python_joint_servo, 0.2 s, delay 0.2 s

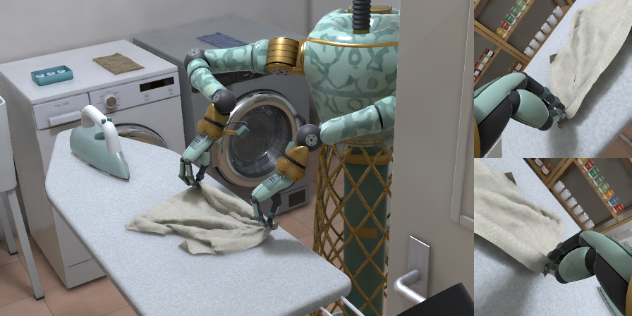R joints 129 98 33 138 -144 -79 89, 321 -342 924, 0 0 -100, 78 -63 0, 0, tips 13 41 101, 18 46 105, 4 47 103. L joints 85 -8 78 57 77 43 -155, 460 -134 923, 0 -1 -100, -67 75 -1, 0, tips 14 -31 103, 18 -41 105, 4 -35 104. Torso joints 727. Camera 1613 223 1642, -85 -30 -42, -31 95 -6
right.servo_j([2.254, 1.711, 0.584, 2.406, -2.517, -1.385, 1.551])
right.gripper.move(0.000)
right.move_thumb(0.013, 0.041, 0.101)
right.move_index(0.018, 0.046, 0.105)
right.move_middle(0.004, 0.047, 0.103)
left.servo_j([1.492, -0.147, 1.363, 0.988, 1.348, 0.744, -2.706])
left.gripper.move(0.000)
left.move_thumb(0.014, -0.031, 0.103)
left.move_index(0.018, -0.041, 0.105)
left.move_middle(0.004, -0.035, 0.104)
torso.move(0.727)

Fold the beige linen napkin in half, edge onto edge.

right.servo_j([2.254, 1.709, 0.582, 2.405, -2.518, -1.383, 1.554])
right.move_thumb(0.017, 0.063, 0.088)
right.move_index(0.016, 0.025, 0.094)
right.move_middle(0.004, 0.041, 0.100)
left.servo_j([1.491, -0.147, 1.362, 0.988, 1.347, 0.743, -2.705])
left.move_thumb(0.017, -0.057, 0.090)
left.move_index(0.015, -0.022, 0.094)
left.move_middle(0.005, -0.027, 0.098)
